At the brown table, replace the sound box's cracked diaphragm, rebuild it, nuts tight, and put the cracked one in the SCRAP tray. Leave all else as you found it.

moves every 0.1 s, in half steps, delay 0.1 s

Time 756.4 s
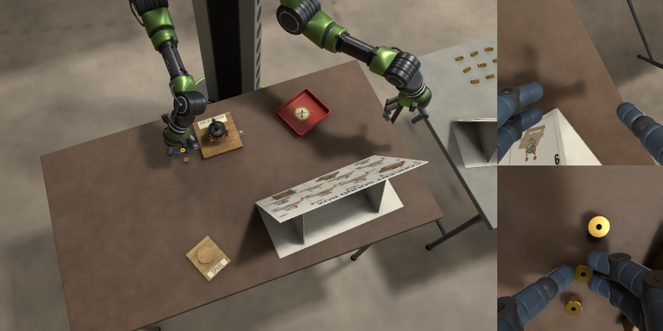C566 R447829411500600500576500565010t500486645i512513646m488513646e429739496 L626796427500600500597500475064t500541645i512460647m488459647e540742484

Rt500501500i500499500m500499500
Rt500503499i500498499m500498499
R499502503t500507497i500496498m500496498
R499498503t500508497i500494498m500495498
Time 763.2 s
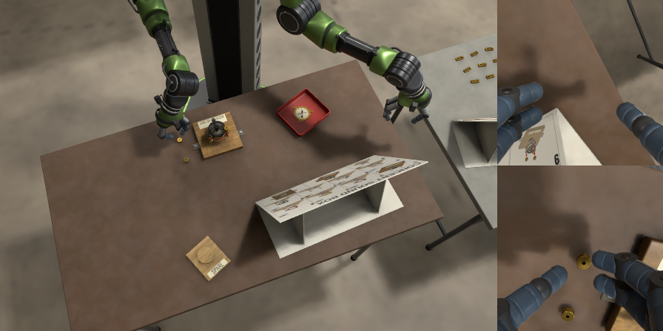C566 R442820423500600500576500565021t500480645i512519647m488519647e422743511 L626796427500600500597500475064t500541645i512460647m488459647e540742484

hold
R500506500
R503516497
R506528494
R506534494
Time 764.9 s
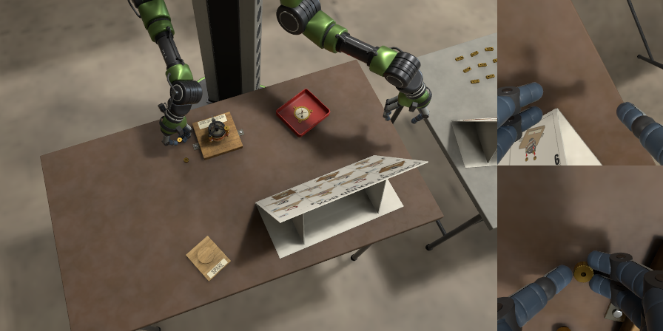C566 R443829421500600500576500565012t500485645i512514647m488514647e424742507 L626797427500600500597500475064t500541645i512460647m488459647e540742484

Rt500505500i500495500m500495500
Rt500499500i500499500m500495500
Rt500503499i500497499m500498499
Rt500507497i500495498m500496498
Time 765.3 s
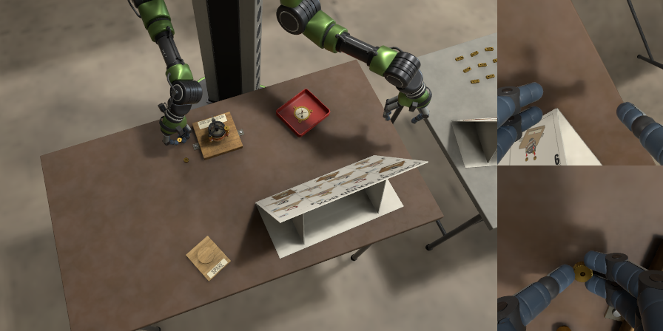C566 R443829421500600500576500565008t500486646i512512647m488511647e424742507 L626796427500600500597500475064t500541645i512460647m488459647e540742484

Rt500509496i500494497m500496497
Rm500495498
R499496503i500494498m500494498
R499490503t500507498
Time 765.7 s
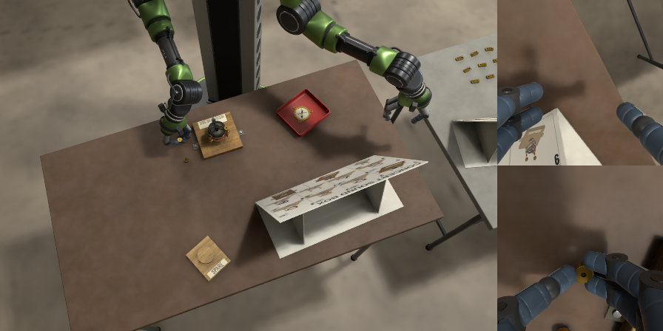C566 R443829421500600500576500565006t500488645i512511646m488511646e424742507 L626796427500600500597500475064t500541645i512460647m488459647e540742484

R499480503
R499472503
R499458503
R499444503
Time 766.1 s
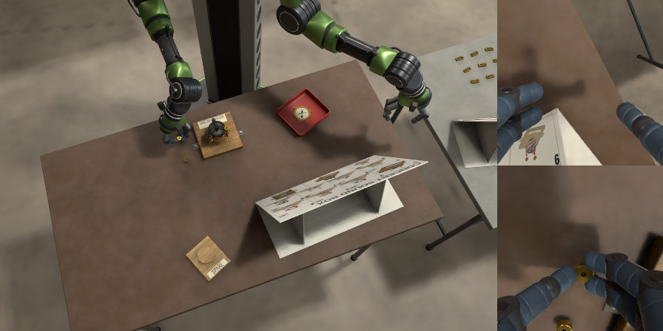C566 R443825421500600500576500565006t500488645i512511647m488511647e424742508 L626796427500600500597500475064t500541645i512460647m488459647e540742484

R499426503
R499414503
R506414505
R517424507
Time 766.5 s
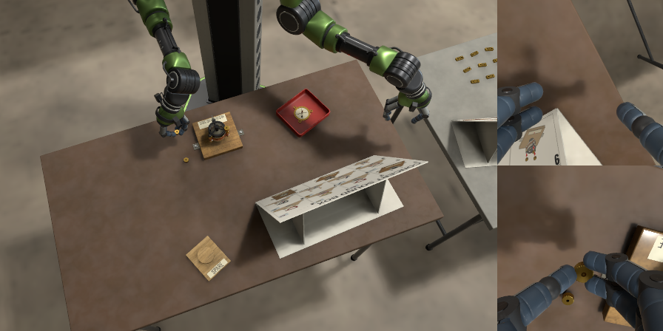C566 R444810422500600499576500565006t500488645i512511647m488511647e422743512 L626796427500600500597500475064t500541645i512460647m488459647e540742484

R536444516
R557464522
R578482528
R592494532
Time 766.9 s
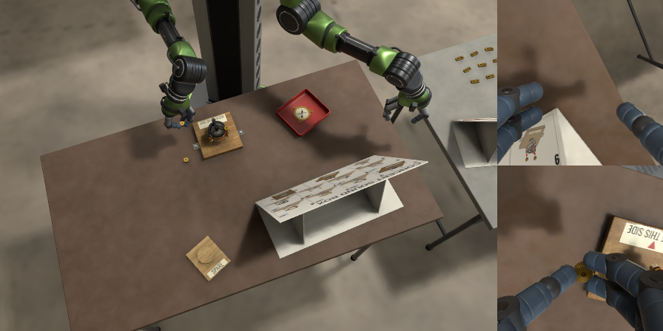C566 R451803424500600500576500565006t500488645i512511647m488511647e423743512 L626796427500600500597500475064t500541645i512460647m488459647e540742484

R592498534
R586500532
R571500526
R557502520
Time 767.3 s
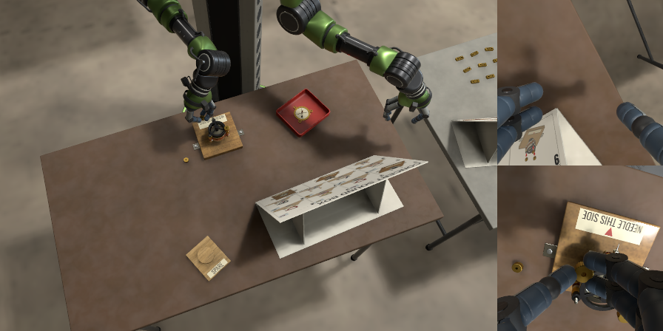C566 R467803429499600500576501565006t500488645i512511647m488511647e428742510 L626796427500600500597500475064t500541645i512460647m488459647e540742484

R536506514
R519510509
R508508506
hold
